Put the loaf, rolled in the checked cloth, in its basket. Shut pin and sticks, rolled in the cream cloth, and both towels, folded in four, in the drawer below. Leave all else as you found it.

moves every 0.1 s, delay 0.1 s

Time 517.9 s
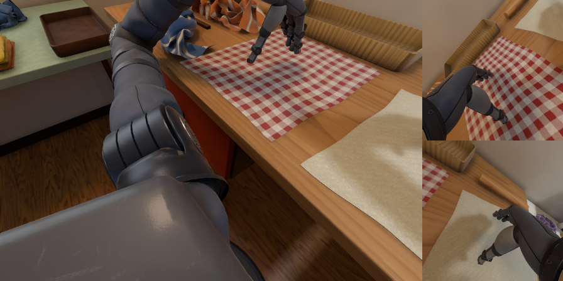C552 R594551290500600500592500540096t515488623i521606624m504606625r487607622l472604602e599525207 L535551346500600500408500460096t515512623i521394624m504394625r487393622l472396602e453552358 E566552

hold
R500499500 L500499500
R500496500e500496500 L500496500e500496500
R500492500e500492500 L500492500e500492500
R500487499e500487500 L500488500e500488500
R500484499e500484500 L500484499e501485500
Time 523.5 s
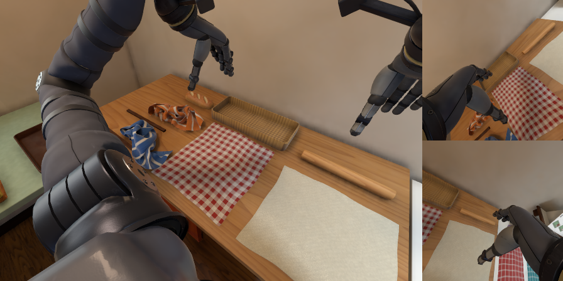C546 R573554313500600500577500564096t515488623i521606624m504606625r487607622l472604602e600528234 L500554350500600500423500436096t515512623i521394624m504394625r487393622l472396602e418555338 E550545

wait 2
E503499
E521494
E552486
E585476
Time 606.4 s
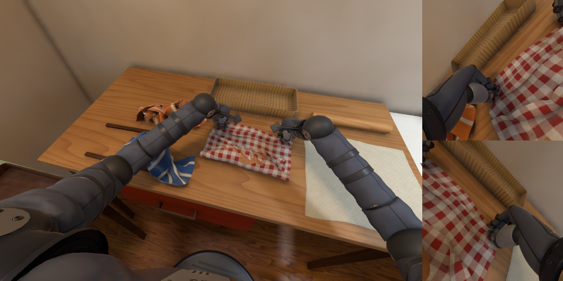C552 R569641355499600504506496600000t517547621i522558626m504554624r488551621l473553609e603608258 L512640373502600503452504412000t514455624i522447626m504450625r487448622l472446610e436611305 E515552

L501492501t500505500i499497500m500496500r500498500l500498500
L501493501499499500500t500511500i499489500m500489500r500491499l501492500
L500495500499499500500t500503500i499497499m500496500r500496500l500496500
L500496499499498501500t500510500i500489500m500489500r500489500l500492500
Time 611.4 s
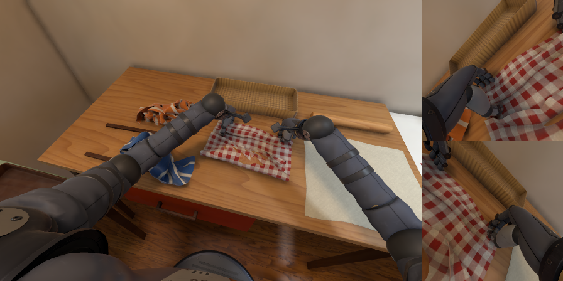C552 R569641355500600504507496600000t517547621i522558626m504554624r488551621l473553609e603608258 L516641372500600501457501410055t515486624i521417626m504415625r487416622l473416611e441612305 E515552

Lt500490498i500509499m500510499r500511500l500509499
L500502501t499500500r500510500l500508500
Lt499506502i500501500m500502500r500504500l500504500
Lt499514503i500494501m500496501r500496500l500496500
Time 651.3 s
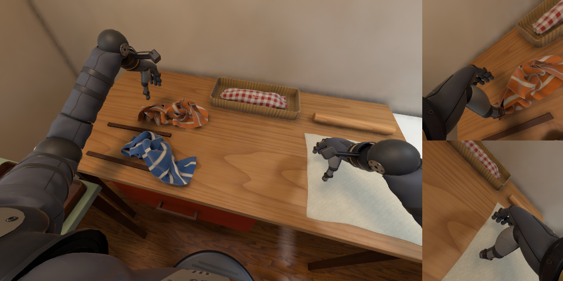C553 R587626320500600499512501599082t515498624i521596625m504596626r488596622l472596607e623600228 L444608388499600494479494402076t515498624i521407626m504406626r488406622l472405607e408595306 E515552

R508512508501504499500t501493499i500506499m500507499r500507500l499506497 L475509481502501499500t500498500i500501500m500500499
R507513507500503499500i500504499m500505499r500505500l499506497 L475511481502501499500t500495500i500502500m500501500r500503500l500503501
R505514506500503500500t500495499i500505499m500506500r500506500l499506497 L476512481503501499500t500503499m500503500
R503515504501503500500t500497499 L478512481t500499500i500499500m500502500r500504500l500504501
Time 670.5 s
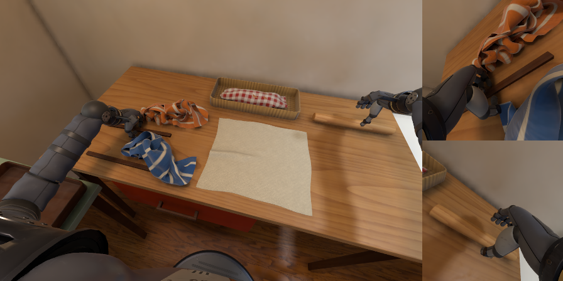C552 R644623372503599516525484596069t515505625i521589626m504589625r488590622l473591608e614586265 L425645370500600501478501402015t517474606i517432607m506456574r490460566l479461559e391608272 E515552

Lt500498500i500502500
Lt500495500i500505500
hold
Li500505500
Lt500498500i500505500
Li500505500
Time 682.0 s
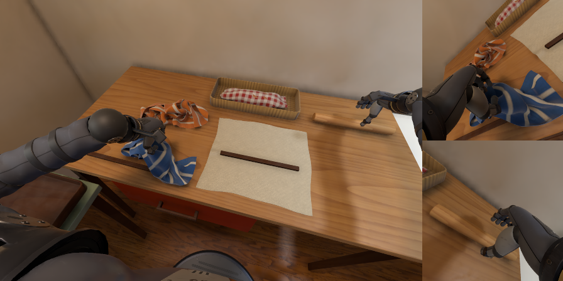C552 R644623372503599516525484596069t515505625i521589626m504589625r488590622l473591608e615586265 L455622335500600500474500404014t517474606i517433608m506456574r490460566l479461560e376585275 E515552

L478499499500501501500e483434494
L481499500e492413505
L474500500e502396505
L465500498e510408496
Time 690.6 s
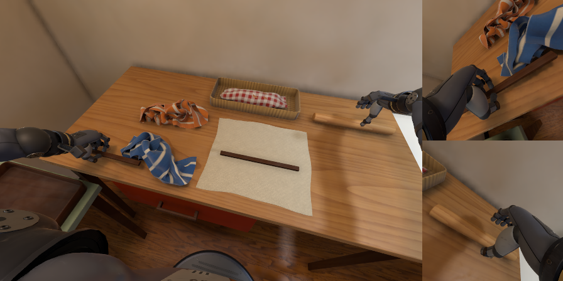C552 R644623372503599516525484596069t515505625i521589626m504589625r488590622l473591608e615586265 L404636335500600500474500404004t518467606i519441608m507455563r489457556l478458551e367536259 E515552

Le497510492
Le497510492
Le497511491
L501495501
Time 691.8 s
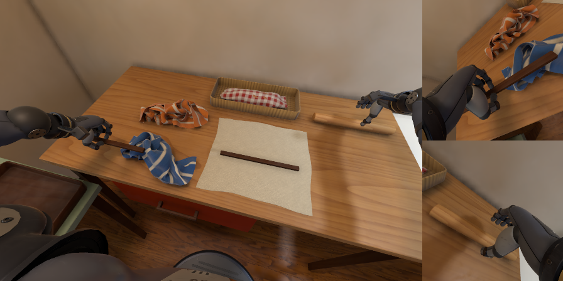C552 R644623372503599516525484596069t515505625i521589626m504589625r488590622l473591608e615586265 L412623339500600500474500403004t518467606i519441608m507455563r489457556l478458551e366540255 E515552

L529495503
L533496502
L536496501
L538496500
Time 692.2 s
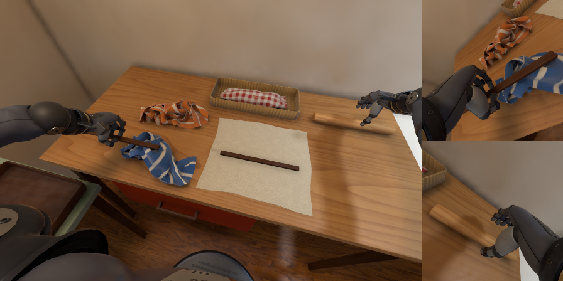C552 R644623372503599516525484596069t515505625i521589626m504589625r488590622l473591608e615586265 L425621341500600500474500403004t518467606i519441608m507455563r489457556l478458551e366545260 E515552

L539497499500499500500
L540497498
L540498497
L539498497
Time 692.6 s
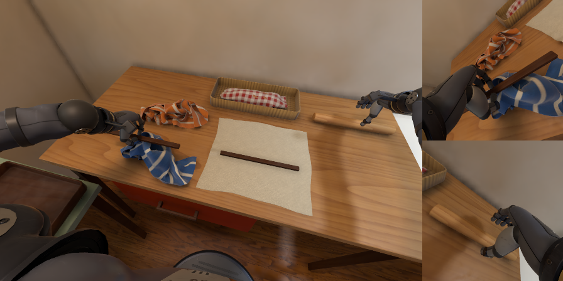C552 R644623372503599516525484596069t515505625i521589626m504589625r488590622l473591608e615586265 L441620340500600500475500403004t518467606i519441608m507455563r489457556l478458551e368554271 E515552

L538499497
L536500496
L535500496
L534500495
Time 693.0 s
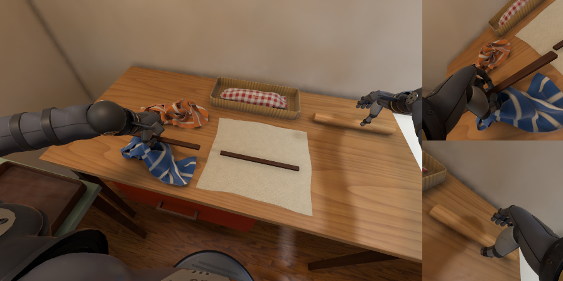C553 R644623372503599516525484596069t515505625i521589626m504589625r488590622l473591608e615586265 L457620339500600500475500403004t518467606i519441608m507455563r489457556l478458551e374564284 E515552

L533500495
L533501495e524518527
L533502494e527518526
L533503494e529517525
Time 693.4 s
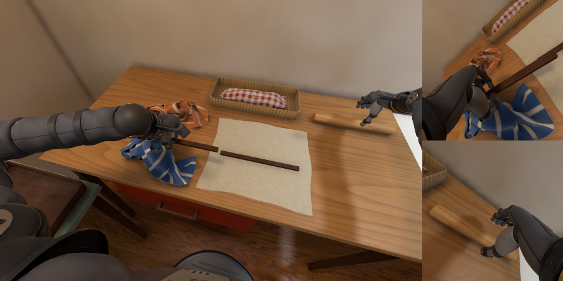C552 R644623372503599516525484596069t515505625i521589626m504589625r488590622l473591608e615586265 L471620337500600500475500403004t518467606i519441608m507455563r489457556l478458551e384573295 E515552

L533503494
L534503494
L534503494
L533504494e534511520
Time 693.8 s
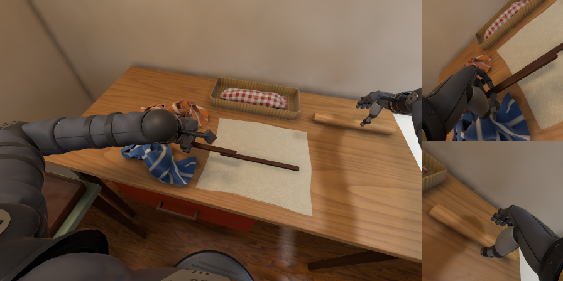C552 R644623372503599516525484596069t515505625i521589626m504589625r488590622l473591608e615586265 L486622334500600500475500403004t518467606i519441608m507455563r489457556l478458551e397581305 E515552

L533505493e534507519
L533504494e535508517
L533505493e535511513
L532505494e535511510
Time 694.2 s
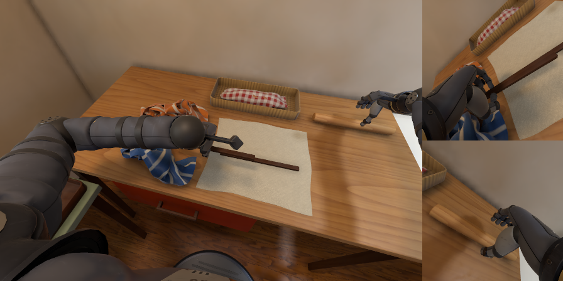C552 R644623372503599516525484596069t515505625i521589626m504589625r488590622l473591608e614586265 L500623331500600500475500403004t518467606i519441608m507455563r489457556l478458551e411585313 E515552

L532506494e535510509
L532506493e535509507
L532506493e534508505
L531507493e533508503
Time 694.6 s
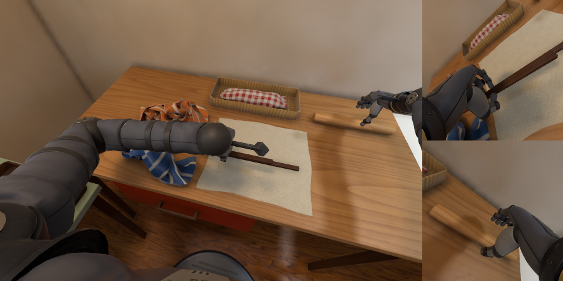C553 R644623372503599516525484596069t515505625i521589626m504589625r488590622l473591608e614586265 L513626329500600500475500403004t518467606i519441608m507455563r489457556l478458551e426590317 E515552

L530508494e532508502
L531509494e532507501
L533510494e533507499
L532514494e532507497
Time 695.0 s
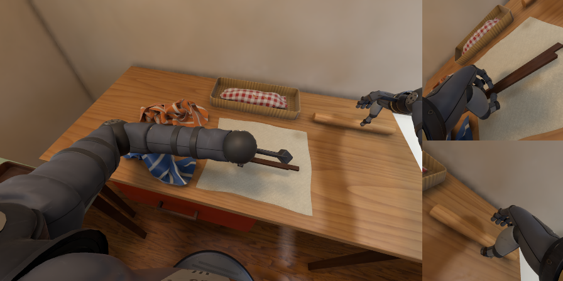C553 R644623372503599516525484596069t515505625i521589626m504589625r488590622l473591608e615586265 L527630326500600500475500403004t518467606i519441608m507455563r489457556l478458551e440593318 E515552

L529517494
L521520495
L511522497
L503521499
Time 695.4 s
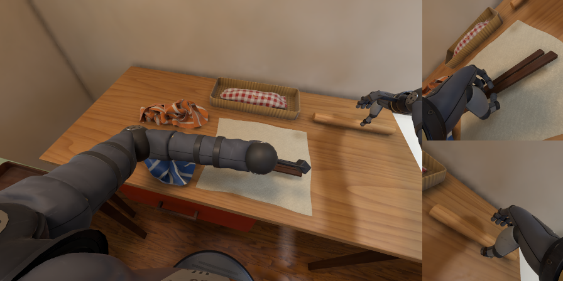C552 R644623372503599516525484596069t515505625i521589626m504589625r488590622l473591608e614586265 L537637324499600500475500403004t518467606i519441608m507455563r489457556l478458551e452596317 E515552

L500517500
L500510500
hold
hold
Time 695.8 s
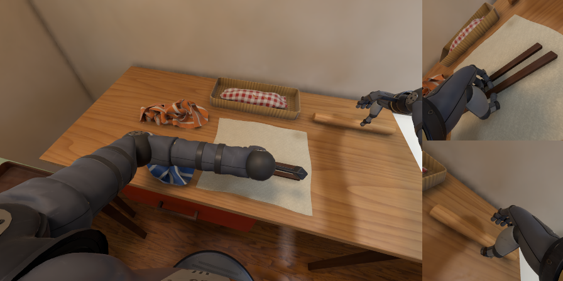C552 R644623372503599516525484596069t515505625i521589626m504589625r488590622l473591608e615586265 L538643324500600500475500403004t518467607i519441608m507455563r489457556l478458551e452599315 E515552

hold
L499502500
L499503500t500495498i500506497
L499503499t500498499i500502499
Lt500501500i500499500
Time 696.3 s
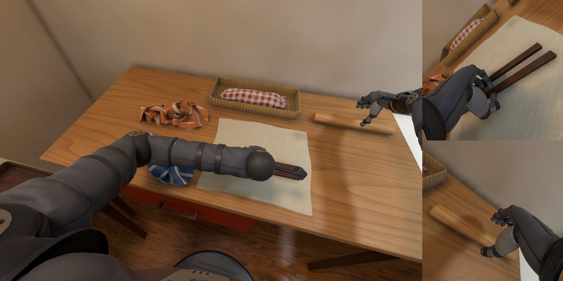C552 R644623372503599516525484596069t515505625i521589626m504589625r488590622l473591608e614586265 L538643324500600501475501403004t518467607i519441608m507455563r489457556l478458551e452600315 E515552

Lt500503500i501498500
Lt500504500i500497500
hold
Lt500501500i500496501
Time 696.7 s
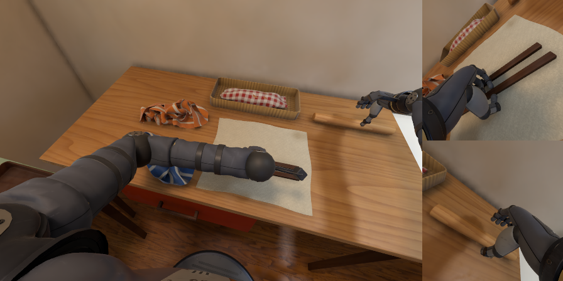C552 R644623372503599516525484596069t515505625i521589626m504589625r488590622l473591608e615586265 L538643324500600501475501403008t518471607i519439607m507455563r489457556l478458551e452600315 E515552

Rt500501500i500499500m500499500r500498500l500499500 L499501500t500499500
R501503502500500499500t500505500i500498500m500498500 L499496500
R501507504t500501500m500497500r500497500l500496501 L499491500i500497501
R501511506501500499500t500503500i500496500m500496500r500496500 L500484501i499498500m500501502r500501502l500501501e501491506
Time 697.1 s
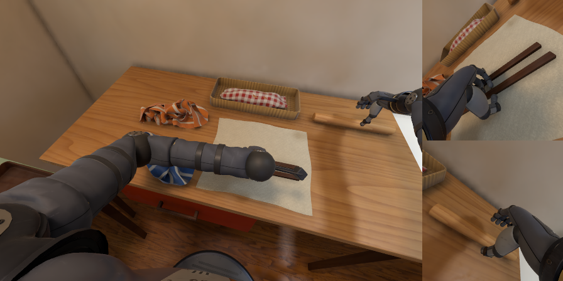C552 R644624372504599516524484596065t515507625i521588626m504588625r488589622l473590609e614586265 L538642324500600500475500403010t518470607i519436608m507455563r489457556l478458551e452600315 E515552

R501512506t500502500i500499500m500499500 L499480500499502500500t500502500i499497500m500501506r500502504l501502504
R501510504t500512499i500495500m500497500 L496480499499507500500t499502500i499499500m500502507r501503505l501503504
R501508503t500500499i500500499m500499500r500498500l500499500 L493483499499512500500t499503500i499498500m500501507r500501506l501501505
R500506502t500507500i500495500m500496500 L489486499500514500500i499498499m500500505
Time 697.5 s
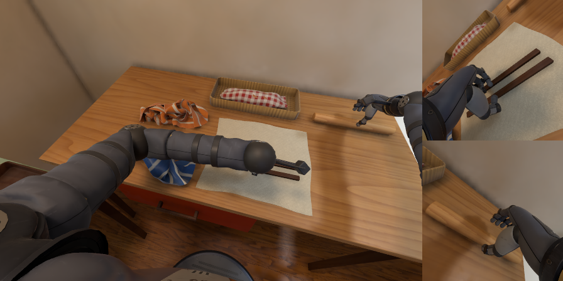C552 R644629375505599517524483595055t515514624i521584626m504584625r488585622l473587610e612586268 L537635324500600499469499405012t518472607i518434608m507457569r490460560l478461555e451596317 E515552

R500506501t500496500i500499500m500499500 L485488498500514500500t499503500i499497499m500499504r500500504l500500503
R500505501i500499500 L482489497500514500500
R500505500i500501500l500499500 L481490497500515500500t500504500i500497500r500500502l500500502
R500503501t500499500 L480491497500515500500
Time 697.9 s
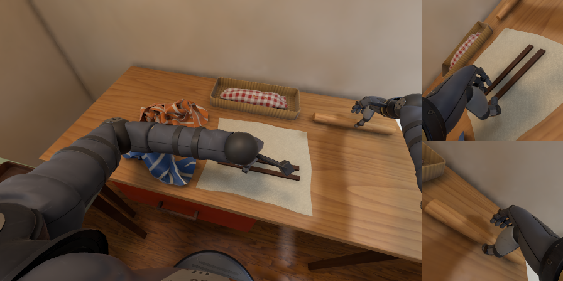C552 R645631375505599517524483595056t515511624i521582625m504583625r488584622l473586610e611586269 L530630323500600500450500414017t517475607i517431608m507457574r490460565l478461558e441592319 E515552

R500504501 L478492497500514500500t500504500i500496500r500500501l501500501e468485501
R500503501 L478493496500514500500e467486499
R500504500m500499500r500499500 L478494496499514500500t499503500i499497500
R500503500 L479494497499514500500
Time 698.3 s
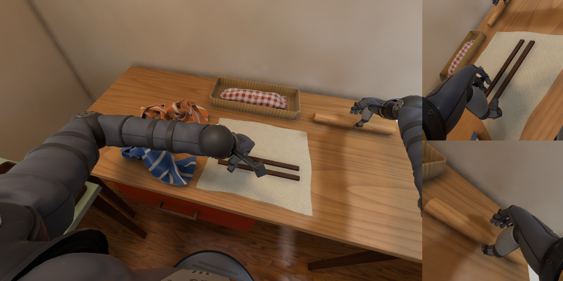C553 R645633376505599517524483595057t515511624i521583625m504583625r488584622l473585610e610586270 L522626321500600500432500426023t517480607i517427608m507456574r490460566l479461559e427586319 E515552

R500504499 L480495498500514500500t499502500i499497500
R500504500 L481496498500514500500t500502500
R500504500 L482496497500514500500t500503500i500497500
R500504500 L482496497500514500500
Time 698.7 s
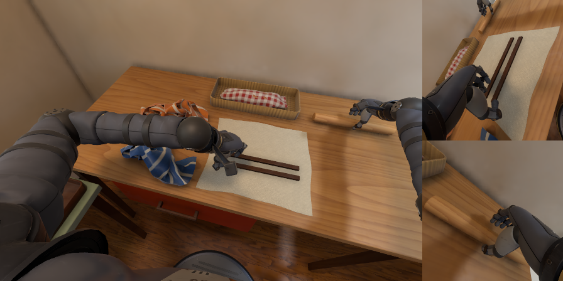C552 R645634376505599517524483595056t515511624i521583625m504582625r488583622l473585610e609587270 L513624320499600500419499442027t516482607i516424608m507456574r490460566l479461559e414582316 E515552

R500504499 L482496498500514500500t499503502i499497502
R500504500 L482496498500514500500
R500504500 L481497497500514500500t499503503i499497503
R500503500 L481498497499514500500t500502502
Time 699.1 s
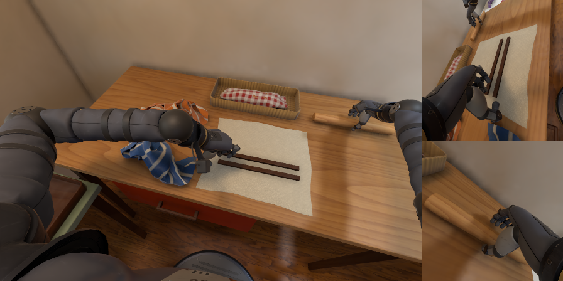C552 R645636376505599517524483595056t515511624i521583625m504582625r488583622l473585610e609587271 L505623319499600501408500460032t515486608i515420610m507456574r490460566l479461559e404577313 E515552

R500504500 L481498498499515500500t500503503i500498503
R500504500 L481498498500515501500t500502503
R500503500 L480498497500514501500t500502503i500498504
R500503500 L481498497500513500500t500501503
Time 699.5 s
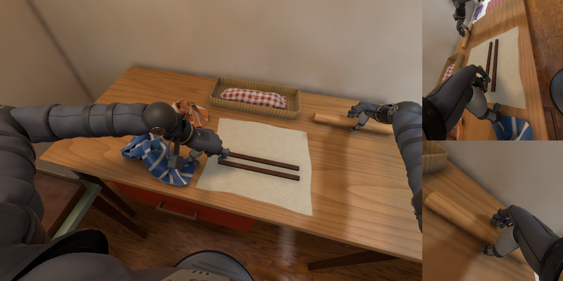C552 R645638376505598517524483595056t515511624i521583625m504582625r488583622l473585610e608587271 L497622318499600500402499480037t515489612i515418613m507456574r490460566l479461559e395572308 E515552

L483499498500512499500t500502503i500499503
R500502500 L487500499500510500500t500501502
L491500499499507500500
hold
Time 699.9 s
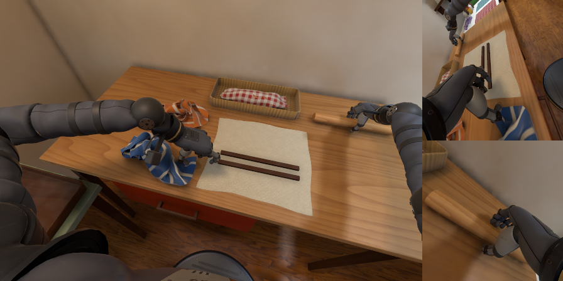C552 R645639376505599517524483595056t515511624i521583625m504582625r488583622l473585610e608587271 L491622317500600501400500496039t515491615i515416617m507456574r490460566l479461559e390569303 E515552

R500500499 L498500500500501500500
hold
hold
hold
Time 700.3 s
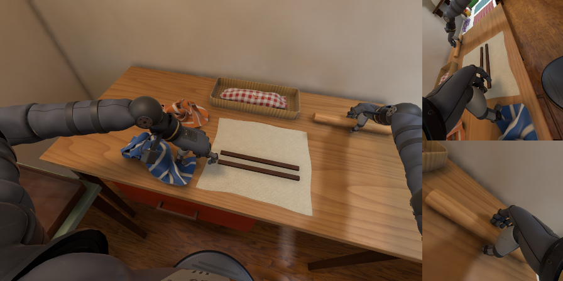C552 R645639375505598517524483595056t515511624i521583625m504582625r488583622l473585610e608588271 L490621317500600500400500498039t515490616i515416617m507456574r490460566l479461559e388568302 E515552

Lt500502502i500497503m499500504r500500501
Lt502509506i502490507m499499520r500502512l500501504
Lt501515508i504486508m498478542r499492537l501500526
Lt497517505i505486505m498445544r497461553l497477546
Lt500511502m499447528r498435540l492442539
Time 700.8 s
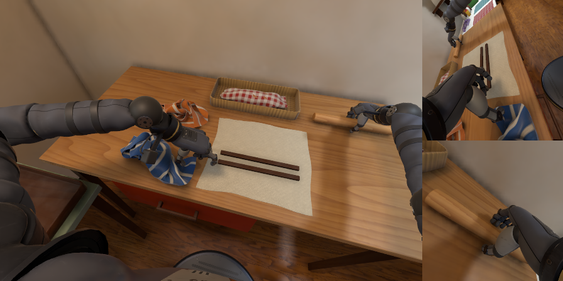C552 R645639375505599517524483595056t515511624i521583625m504582625r488583622l473585610e608588271 L490621317500600500400500498055t516500622i517405624m505454598r490462583l480463568e388568302 E515552

Lt500506499i502494499m500465507r499451517l492441516
Li501497499m500483499r500475500l496460495
Lm500491499r500488498l500486495
Ll501495498
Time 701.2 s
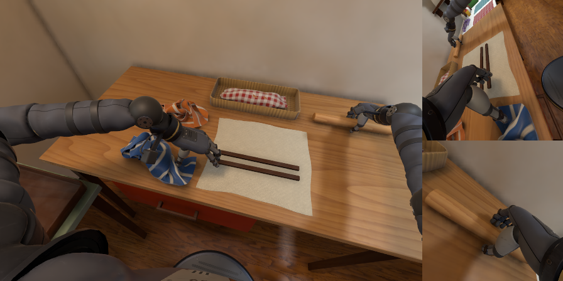C552 R645639375505599517524483595056t515511624i521583625m504582625r488583622l473585610e608588271 L490622317500600500400500498096t515511623i521395624m504399625r488402623l472403606e388568302 E515552

Rt500505500i500495500m500495500r499495500l500496500 Ll501498499
Ll500498499
Rt500505500i500495500m500495500r500495500
Rt500504500i500495500m500496500r500496500l500497500
